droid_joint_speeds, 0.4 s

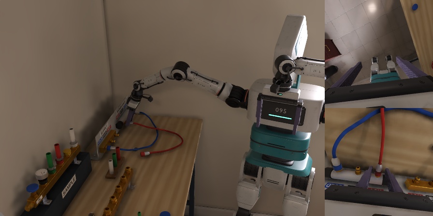R joints 152 60 100 59 32 44 -29, 121 -869 69, 9 -31 -95, 96 28 0, 46. L joints 143 11 -104 79 141 -99 66, 372 18 369, 0 0 -100, 0 -100 0, 128. Torso joints 360. Camera 1586 178 1010, -79 -44 -43, -47 88 -3

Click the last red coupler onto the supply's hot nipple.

[0.06, -0.10, -0.06, 0.10, 0.02, 0.01, -0.05, 0.71, 0.00, 0.01, 0.00, 0.01, 0.00, 0.00, 0.00, 0.00, 0.000]
